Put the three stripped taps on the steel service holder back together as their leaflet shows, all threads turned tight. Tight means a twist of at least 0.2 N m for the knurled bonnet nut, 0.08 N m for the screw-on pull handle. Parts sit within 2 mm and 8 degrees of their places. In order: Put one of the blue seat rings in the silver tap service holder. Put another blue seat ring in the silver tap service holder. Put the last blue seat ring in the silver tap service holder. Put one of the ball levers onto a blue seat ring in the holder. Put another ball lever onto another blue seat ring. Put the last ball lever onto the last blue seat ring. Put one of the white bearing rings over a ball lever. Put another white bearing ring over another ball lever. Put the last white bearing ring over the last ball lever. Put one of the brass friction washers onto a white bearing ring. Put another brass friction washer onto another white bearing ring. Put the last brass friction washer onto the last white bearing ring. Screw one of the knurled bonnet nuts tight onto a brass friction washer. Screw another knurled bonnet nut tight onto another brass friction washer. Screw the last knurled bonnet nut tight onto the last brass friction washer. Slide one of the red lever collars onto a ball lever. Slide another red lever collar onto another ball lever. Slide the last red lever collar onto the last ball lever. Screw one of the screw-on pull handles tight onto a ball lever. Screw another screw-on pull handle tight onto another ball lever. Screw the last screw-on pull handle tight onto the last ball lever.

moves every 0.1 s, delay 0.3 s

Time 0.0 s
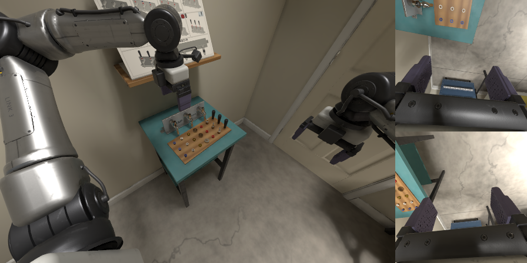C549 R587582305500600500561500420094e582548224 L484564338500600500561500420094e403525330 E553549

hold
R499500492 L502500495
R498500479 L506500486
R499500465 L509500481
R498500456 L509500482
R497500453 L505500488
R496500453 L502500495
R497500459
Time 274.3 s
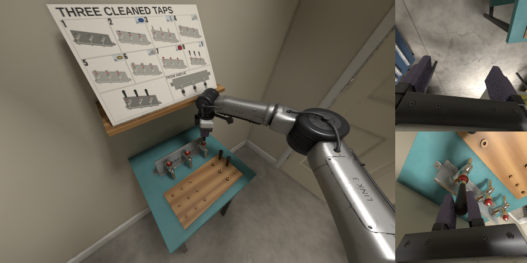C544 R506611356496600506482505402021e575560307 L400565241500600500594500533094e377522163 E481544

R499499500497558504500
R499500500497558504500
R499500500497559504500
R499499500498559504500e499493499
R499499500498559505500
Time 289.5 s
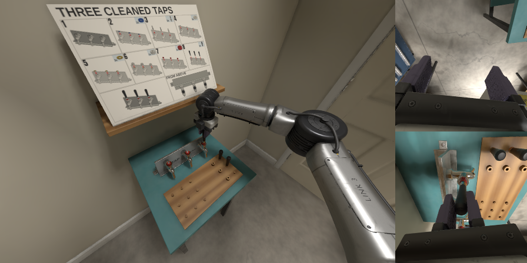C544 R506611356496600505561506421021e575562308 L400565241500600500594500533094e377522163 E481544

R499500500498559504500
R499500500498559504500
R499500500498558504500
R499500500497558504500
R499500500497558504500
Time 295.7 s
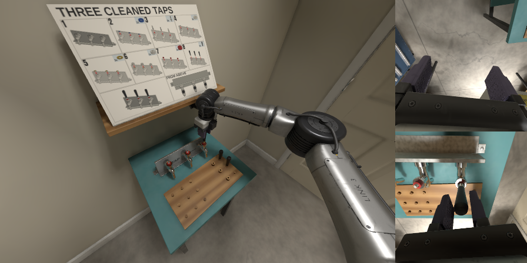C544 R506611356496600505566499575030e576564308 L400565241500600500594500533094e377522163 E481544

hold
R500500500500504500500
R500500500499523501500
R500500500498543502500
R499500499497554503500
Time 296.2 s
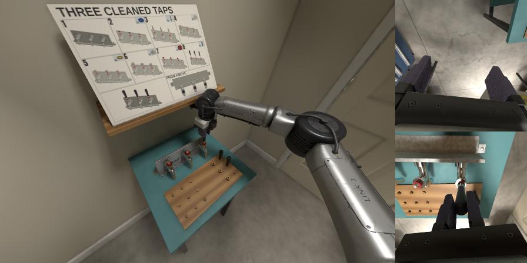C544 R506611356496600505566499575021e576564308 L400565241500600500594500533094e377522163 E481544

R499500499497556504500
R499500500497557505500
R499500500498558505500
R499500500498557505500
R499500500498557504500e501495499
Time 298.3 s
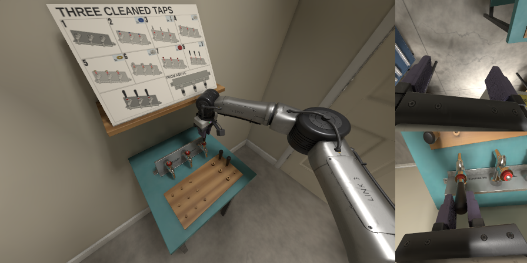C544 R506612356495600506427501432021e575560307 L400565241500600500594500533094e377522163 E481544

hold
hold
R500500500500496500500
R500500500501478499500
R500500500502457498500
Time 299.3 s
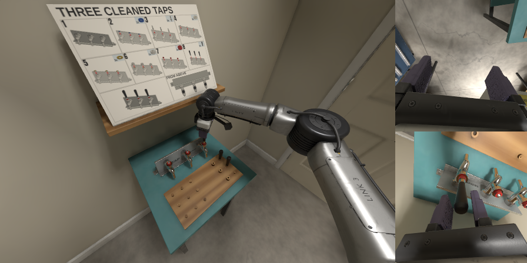C544 R506612356495600506488505401034e576561307 L400565241500600500594500533094e377522163 E481544

R501500499503443497500
R500500500503443497500
R500500500502443497500e499499500
R500500500502443497500
R500499500503443497500
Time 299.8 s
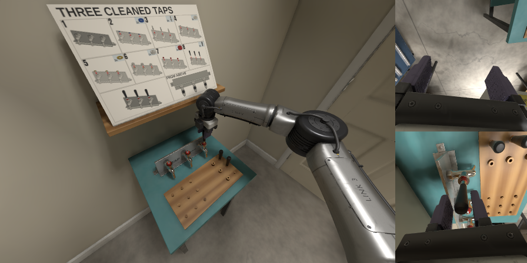C544 R506612356495600506578507438034e576563308 L400565241500600500594500533094e377522163 E481544

R500500500503443496500
R500499500503447497500
R501493499501465498500
R503486497500485499500
R508482490500495499500
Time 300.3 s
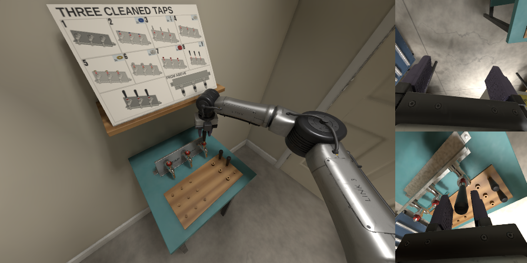C544 R506611356495600506595503532034e576564308 L400565241500600500594500533094e377522163 E481544

R514484482500497500500
R523492473500496500500
R529504469500495500500
R532518473500495499500
R532530481500495499500e534510490
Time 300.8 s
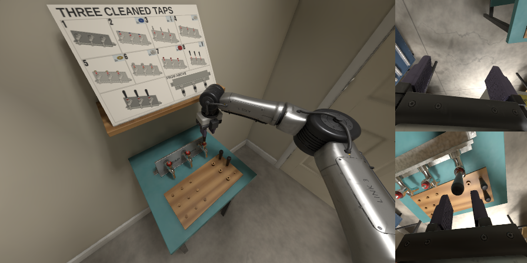C544 R512605349495600505588502548034e584561306 L400565241500600500594500533094e377522163 E481544

R532538489500494499500
R531540493500494500500
R528538494500495500500
R524532495500496500500
R517522497500497500500
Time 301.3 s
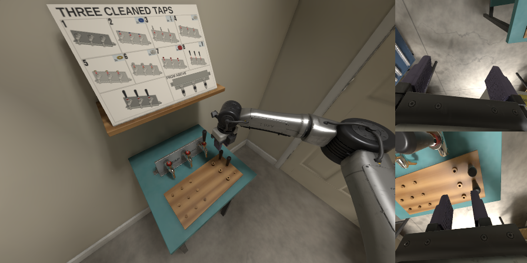C544 R528619340496600506583500556034e602567301 L400565241500600500594500533094e377522163 E481544

R511515499500498500500
R506509500
R503505500500499500500
hold
R501500500
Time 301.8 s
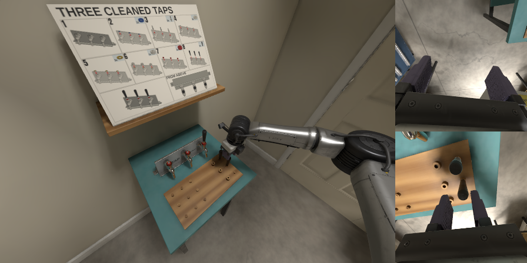C544 R536630339496600505580500560034e609571298 L400565241500600500594500533094e377522163 E481544

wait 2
R500509500
R500518500
R500520499
R500515500
R500509500
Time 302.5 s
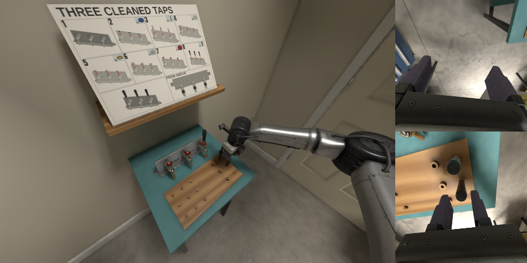C544 R537632339496600506580500561034e609572297 L400565241500600500594500533094e377522163 E481544

R500506500
hold
hold
hold
R500500500500500500466
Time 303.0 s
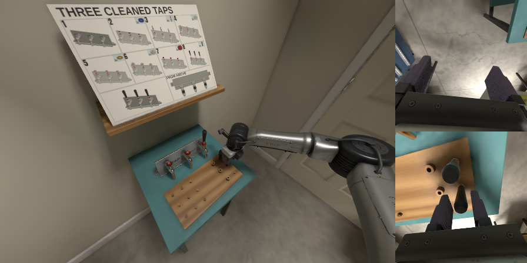C544 R537639339496600505580500561034e609576298 L400565241500600500594500533094e377522163 E481544

hold
hold
hold
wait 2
R500498500
R500489500
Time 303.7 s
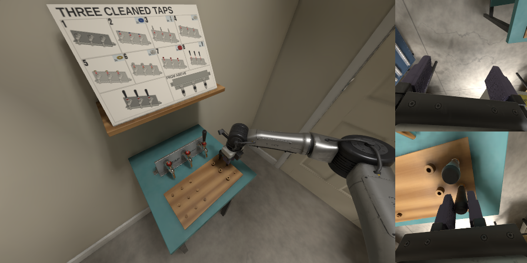C544 R537639339496600505580500561021e609576298 L400565241500600500594500533094e377522163 E481544

R499479500e500488500 Le500500501
R495472499
R488470497
R474472493
R461475490
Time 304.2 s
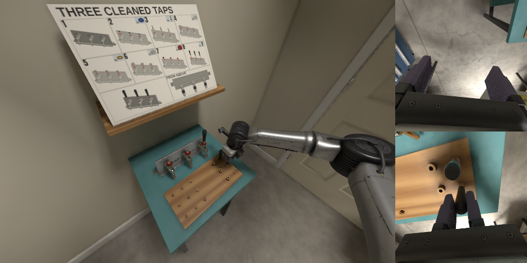C544 R536634339496600505580500561021e609572298 L400565241500600500594500533094e377522163 E481544

R452475488
R449474487
R449474487e458484513
R449474488e456483511
R450477496e455486509
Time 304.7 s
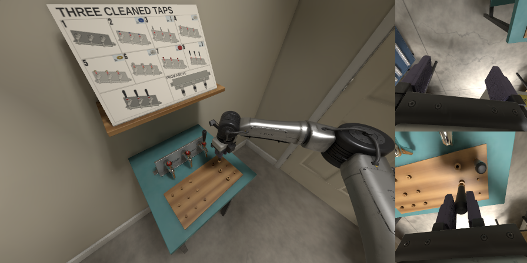C544 R519620334496600505580500561021e595566303 L400565241500600500594500533094e377522163 E481544

R454482505
R462489517
R471495524
R480499522
R488501516
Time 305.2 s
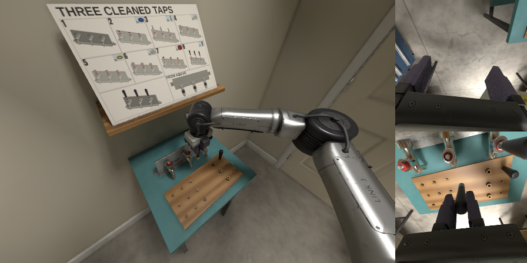C544 R494608332496600505580500561021e573560308 L400565241500600500594500533094e377522163 E481544

R494501509
R498500505
R499500502
hold
hold
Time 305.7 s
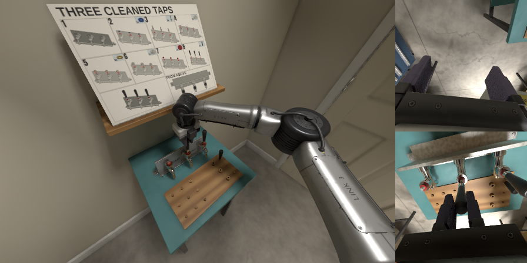C544 R486608340496600505580500561021e564561308 L400565241500600500594500533094e377522163 E481544

hold
R501502501
R501505501
R500506500
R500505500
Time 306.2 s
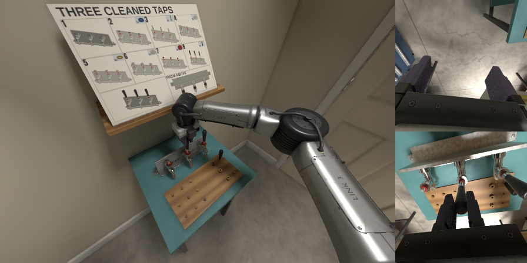C544 R486608341496600505580500561021e564561308 L400565241500600500594500533094e377522163 E481544

hold
hold
hold
R501502499499523501500
R501502499498546502500
R500502499497558503500e498497500
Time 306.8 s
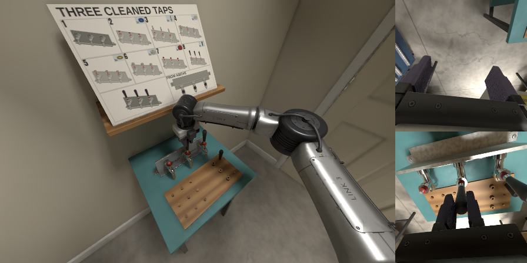C544 R486610341496600505580500561021e564562308 L400565241500600500594500533094e377522163 E481544

R500502499497559504500
R499501499497559505500
R499501499497558505500
R499501499498559505500e500496500
R499501499498558504500
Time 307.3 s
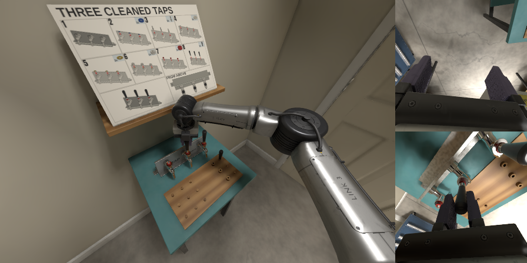C544 R486610341497600506598504482021e564561308 L400565241500600500594500533094e377522163 E481544

R499501500498559504500
R499501500498559505500
R499501500498559504500
R499501500498558504500e500494499
R499501500498558504500
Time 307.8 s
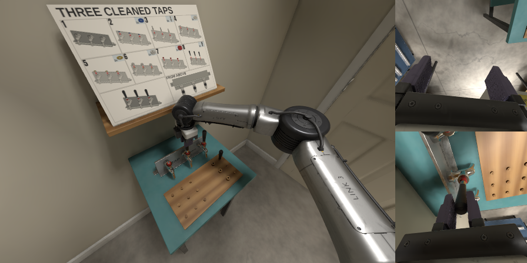C544 R486610341496600505544506410021e564560308 L400565241500600500594500533094e377522163 E481544

R499501500498558504500
R499501500497559504500
R499501500497559504500
R499501500497559504500
R499501501497558504500e498495499
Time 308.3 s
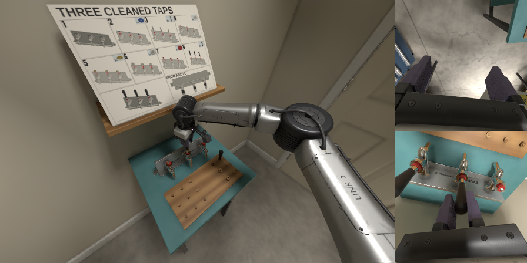C544 R486610341496600506436502423021e563557307 L400565241500600500594500533094e377522163 E481544

R499500501497559504500
R499500501498559504500
R500500501498559504500
R500500501498559505500
R500500501498559505500e501492498
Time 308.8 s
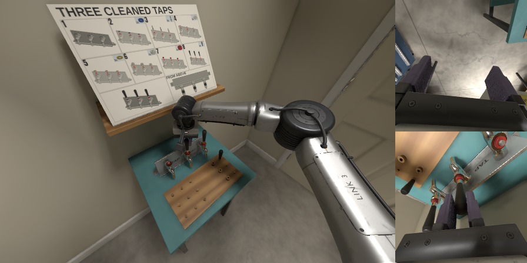C544 R486610341497600506400496506021e563555307 L400565241500600500594500533094e377522163 E481544

R500500501498559504500
R500500501498558504500
R501500501499554504500
R501500501499536502500
hold
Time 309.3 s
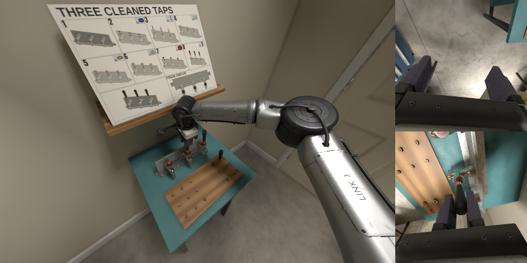C544 R486610341497600505465494593021e562551306 L400565241500600500594500533094e377522163 E481544

hold
hold
R501500500500500500510
R501500500500500500509
hold
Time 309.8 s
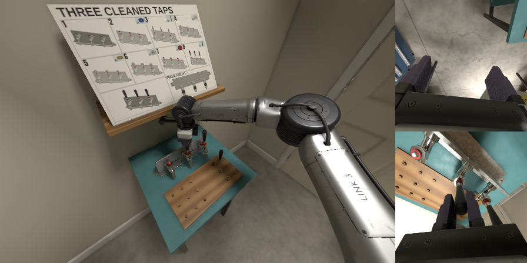C544 R486610341497600506506495600021e561550306 L400565241500600500594500533094e377522163 E481544

hold
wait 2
R499500500500487500500
R499500500501465498500
R500500500502449497500
R500500500503443497500
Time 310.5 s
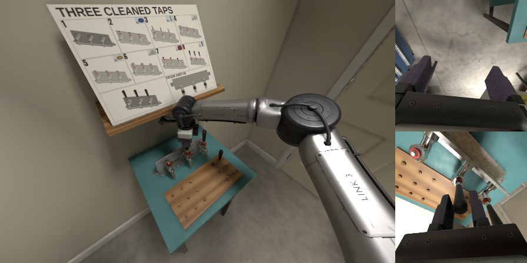C544 R486610341497600506505495600030e562550306 L400565241500600500594500533094e377522163 E481544

R500500500503441497500
R500500500503441497500
R500501500502442496500e500504501
R500500500502442496500
R499500500503441497500
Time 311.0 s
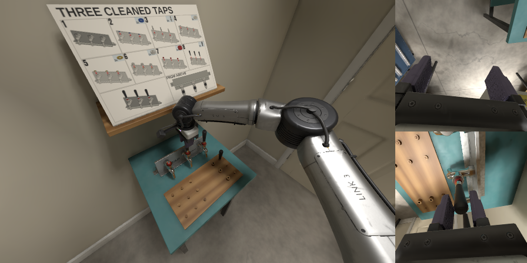C544 R486610341496600506423493564030e563554307 L400565241500600500594500533094e377522163 E481544

R500500500503441497500
R500500500502441497500
R500500500502441496500
R500500500503442497500
R500500500503442497500e502502500
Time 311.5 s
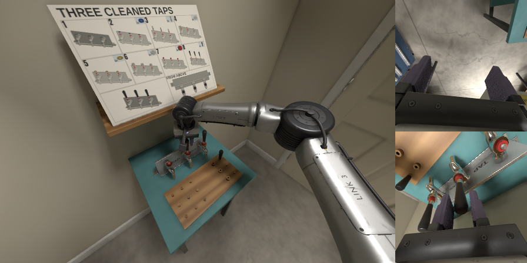C544 R487610346496600506403497477030e564556312 L400565247500600500595500532094e376521169 E481544

R500500500502442497500
R499500500502441496500
R499500500502441496500
R500501500503441497500
R501500500503441497500
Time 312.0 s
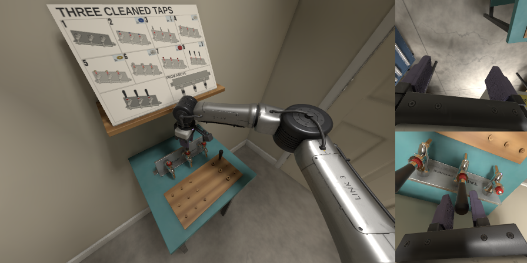C544 R486610341495600505482504402030e564559308 L400565241500600500594500533094e377522163 E481544

R501500500502442497500e501501500
R500500500502442496500
R499500500503441497500
R500500500503441497500
R500500500502442496500
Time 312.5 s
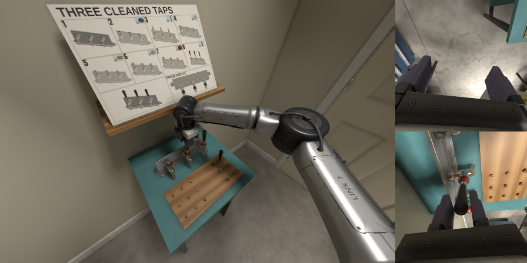C544 R486610341495600505576507435030e564560308 L400565241500600500594500533094e377522163 E481544

R500500500502442496500
R500500500502441496500
R500500500503441497500e501500500
R500500500503441497500
R500500500502454497500
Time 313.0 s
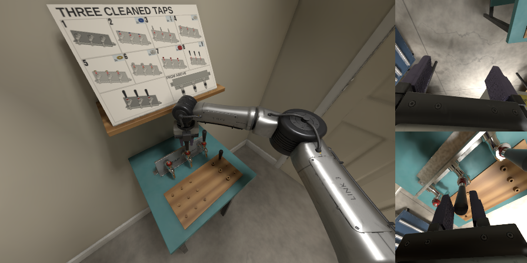C544 R486610341496600505597503523030e564562308 L400565241500600500594500533094e377522163 E481544

R500500500501476498500
hold
hold
R500500500500500500470
hold
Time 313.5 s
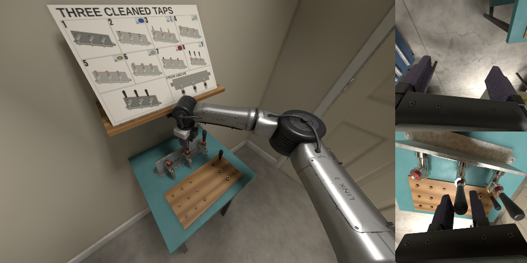C544 R487610346497600506548497587030e565562313 L400565247500600500595500532094e376521169 E481544

hold
hold
hold
hold
R500500500500504501500
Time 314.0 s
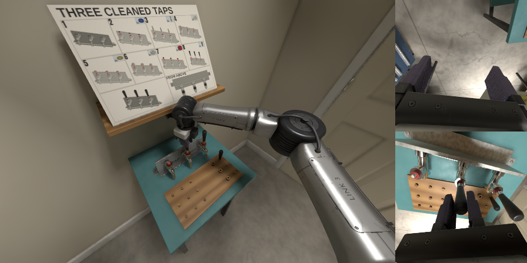C544 R487610346497600506548497588021e565562313 L400565247500600500595500532094e376521169 E481544

R500500500499523502500
R500500500498544503500
R500500500497556504500
R500500500497559504500e501495499
R500500500497559504500
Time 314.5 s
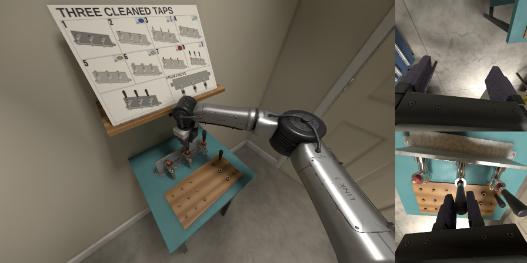C544 R487610346497600506573498569021e565562313 L400565247500600500595500532094e376521169 E481544

R500500500498559504500
R500500500498559505500
R500500500498559505500
R499500500498558505500
R499500500498559504500
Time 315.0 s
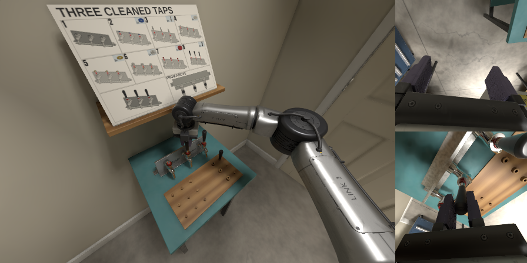C544 R486611341497600506596505472021e564561308 L400565241500600500594500533094e377522163 E481544

R500500500498559504500e501494499
R500500500498559504500
R500500500499558504500
R500500500499558504500
R500500500498559504500
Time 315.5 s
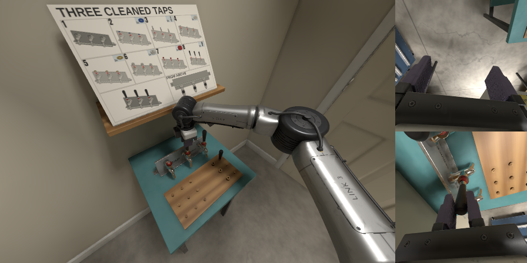C544 R486611341497600505524506403021e564559308 L400565241500600500594500533094e377522163 E481544

R500500500498559504500
R500500500498559504500e499494499
R500500500498559504500
R500500500497558504500
R500500500497558505500
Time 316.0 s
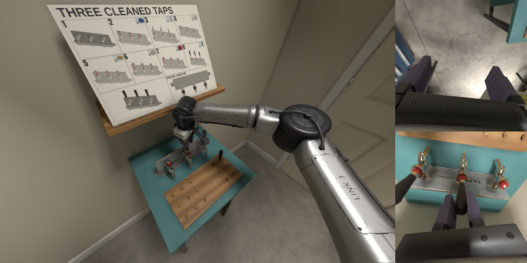C544 R487610346497600507428502431021e564557312 L400565247500600500595500532094e376521169 E481544

R500500500498559505500
R500499500498559504500
R500499500498559504500e499491498
R500499500498559504500
R500499500498559505500
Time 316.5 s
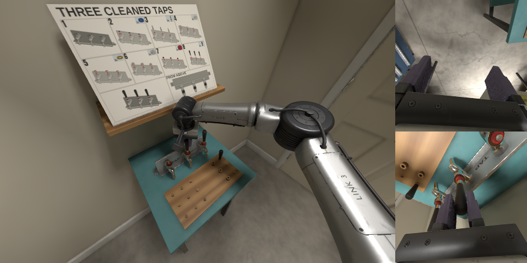C544 R486611341497600506404496526021e563555307 L400565241500600500594500533094e377522163 E481544

R500499500498558505500
R500499501498558504500
R500499500498555503500
R500499500499536503500
hold
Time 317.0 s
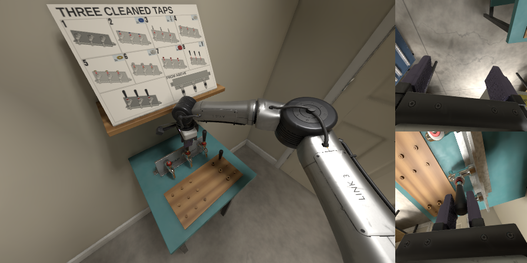C544 R486611341497600505474494596021e562552306 L400565241500600500594500533094e377522163 E481544

hold
R500499500500500500500
hold
R500499500500500500510
R500499500500500500509
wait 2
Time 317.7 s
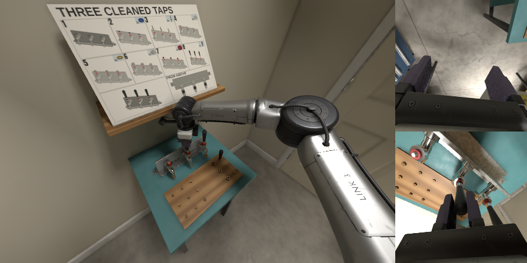C544 R486611341496600505506495600021e562551306 L400565241500600500594500533094e377522163 E481544

hold
hold
R500501500500496500500
R501500500501477499500
R501500500502456497500
